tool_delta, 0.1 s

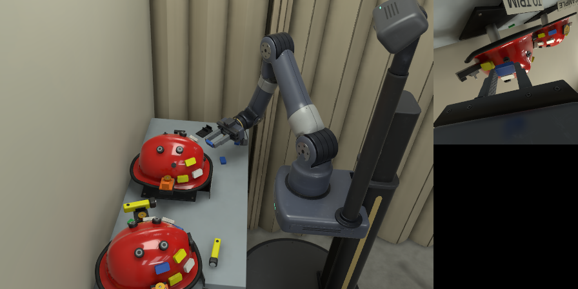R 30 995 1306, -74 16 -65, 65 -8 -76, 37. Base. Camera 1125, 3 61 79, 100 -5 0

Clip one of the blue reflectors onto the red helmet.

R497502514498489494463 B500500500
